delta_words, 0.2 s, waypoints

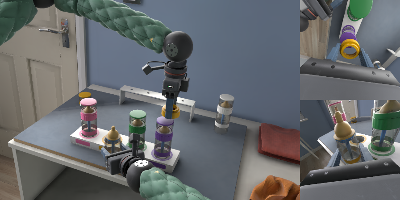R -83 602 808, -47 22 85, 88 1 48, 55. L 96 459 838, 0 100 1, 26 -1 97, 57. Base. Camera 675, 3 45 89, 100 -6 0

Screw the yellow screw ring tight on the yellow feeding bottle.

R right 0 close 5 L left 55 near 9 ccw 22 close 6 B500500500
